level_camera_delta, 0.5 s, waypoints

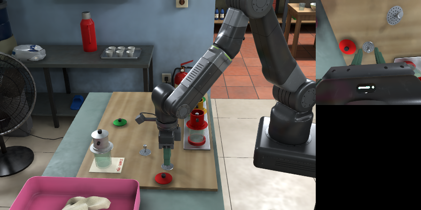R 15 698 937, 0 100 0, 8 0 100, 36. Base. Camera 748, -1 47 88, 100 2 0

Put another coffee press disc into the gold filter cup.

R500504500500499500464 B500500500
